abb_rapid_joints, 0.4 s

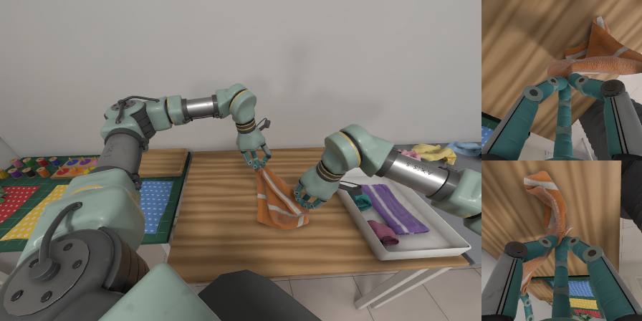R joints 90 4 -87 90 -123 96 66, 484 112 998, 9 21 -97, -99 16 -5, 1, tips 0 -15 147, 6 2 149, -4 2 149. L joints 93 59 -88 102 -114 95 -55, 520 306 1020, 17 -20 -97, 34 -91 24, 4, tips 0 19 147, 3 2 147, -6 2 148. Torso joints 393. Base. Head 37 39. Camera 95 55 1439, 61 47 -63, 61 -80 0
T_ROB_R: MoveAbsJ [89.8,4.4,-87.4,90.0,-123.3,95.5,65.8], vmax, fine, tool0;
T_ROB_R: g_MoveTo 1.1;
T_ROB_R: Set_thumb [0.0,-14.8,147.0];
T_ROB_R: Set_index [5.8,1.9,149.0];
T_ROB_R: Set_middle [-4.5,1.5,148.7];
T_ROB_L: MoveAbsJ [93.1,59.5,-88.0,102.0,-114.5,94.8,-55.0], vmax, fine, tool0;
T_ROB_L: g_MoveTo 3.7;
T_ROB_L: Set_thumb [0.0,19.0,146.6];
T_ROB_L: Set_index [3.5,1.9,147.4];
T_ROB_L: Set_middle [-6.5,1.6,148.5];
Set_torso [393.4];
Set_base [0.0,0.0,0.0];
Set_head [37.3,39.1];

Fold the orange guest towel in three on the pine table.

T_ROB_R: MoveAbsJ [93.1,7.4,-86.1,92.2,-121.8,99.8,70.0], vmax, fine, tool0;
T_ROB_R: g_MoveTo 20.7;
T_ROB_R: Set_thumb [0.0,4.7,136.5];
T_ROB_R: Set_index [-21.7,-12.8,128.0];
T_ROB_R: Set_middle [21.9,-12.4,128.0];
T_ROB_L: MoveAbsJ [96.8,53.4,-88.3,99.0,-115.3,96.9,-59.4], vmax, fine, tool0;
T_ROB_L: g_MoveTo 19.2;
T_ROB_L: Set_thumb [0.0,1.7,138.0];
T_ROB_L: Set_index [-22.5,13.1,127.9];
T_ROB_L: Set_middle [22.0,13.0,128.2];
Set_head [37.2,39.1];
